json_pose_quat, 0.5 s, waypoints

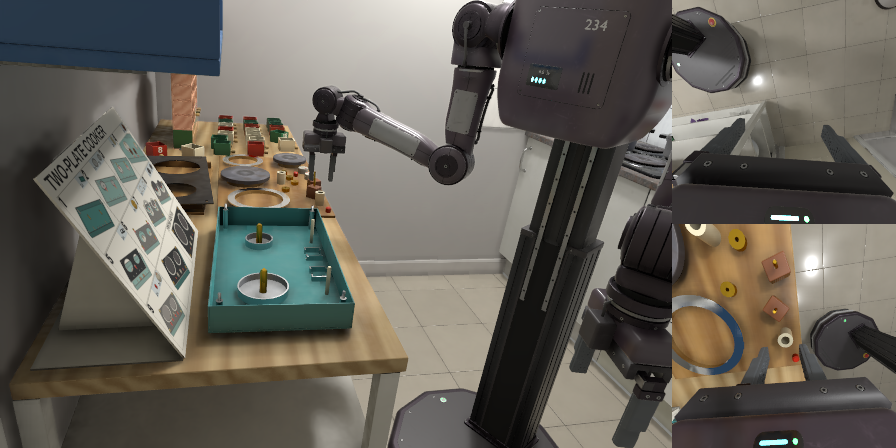R 210 -549 92, 1 0 -100, -84 55 -1, 43. L 483 296 105, 0 0 -100, 71 71 0, 110. Base. Camera 1051 384 496, -64 -65 -40, -74 67 10
{"right": {"position": [0.210, -0.549, 0.092], "rotation": [0.002, -0.476, 0.880, -0.002], "gripper": 0.043}, "left": {"position": [0.483, 0.296, 0.105], "rotation": [0.001, -0.384, -0.923, 0.002], "gripper": 0.110}, "base": [0.000, 0.000, 0.000]}

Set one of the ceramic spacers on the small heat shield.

{"right": {"position": [0.208, -0.549, 0.039], "rotation": [0.000, -0.475, 0.880, -0.002]}, "left": {"position": [0.483, 0.295, 0.105], "rotation": [0.002, -0.384, -0.923, 0.001]}}
